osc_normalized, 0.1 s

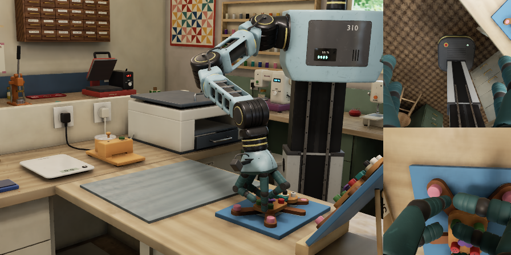R 566 -271 55, 15 17 -97, -64 -73 -22, 0, tips 1 -2 133, 19 13 106, -19 13 106, -19 -12 106. L 397 113 400, 0 0 -100, 0 -100 0, 112, tips 19 66 131, 19 -66 131, -19 -66 131, -19 66 131. Base. Camera 1587 -414 455, -98 -3 -21, -3 100 2

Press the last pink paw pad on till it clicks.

[-0.066, -0.076, -0.002, 0.000, 0.000, 0.000, 1.00, 0.000, 0.010, -0.005, 0.000, 0.000, 0.000, 0.000, 0.000, 0.000, 0.000, 0.000, 0.000, -0.002, 0.000, 0.001, 0.000, 0.000, 0.000, -1.00, 0.000, 0.000, 0.000, 0.000, 0.000, 0.000, 0.000, 0.000, 0.000, 0.000, 0.000, 0.000, 0.000, 0.000, 0.000]
